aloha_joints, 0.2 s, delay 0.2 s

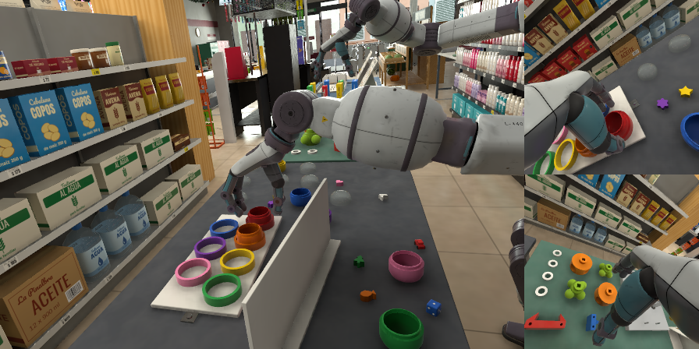R joints 104 22 -67 102 47 -98 67, 763 59 272, 0 0 -100, 100 0 0, 119, tips 21 -14 152, 30 130 154, 6 130 155. L joints 25 62 16 86 53 -66 10, 637 772 55, 0 0 -100, -94 -35 0, 68, tips 21 -14 154, 30 -102 155, 5 -103 155. Torso joints 465. Base. Camera 179 1320 402, 58 -73 -35, -80 -58 -12
[0.433, 1.074, 0.281, 1.508, 0.933, -1.153, 0.175, 0.57, 0.021, -0.014, 0.154, 0.030, -0.102, 0.155, 0.005, -0.103, 0.155, 1.810, 0.382, -1.174, 1.773, 0.822, -1.713, 1.175, 1.00, 0.021, -0.014, 0.152, 0.030, 0.130, 0.154, 0.006, 0.130, 0.155, 0.465, 0.000, 0.000, 0.000]

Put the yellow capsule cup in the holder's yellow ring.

[0.534, 1.083, 0.193, 1.599, 0.864, -1.247, 0.344, 0.69, 0.021, -0.007, 0.153, 0.030, -0.109, 0.154, 0.005, -0.109, 0.154, 1.810, 0.382, -1.174, 1.772, 0.822, -1.712, 1.174, 1.00, 0.021, -0.014, 0.152, 0.030, 0.130, 0.154, 0.006, 0.130, 0.155, 0.465, 0.000, 0.000, 0.000]
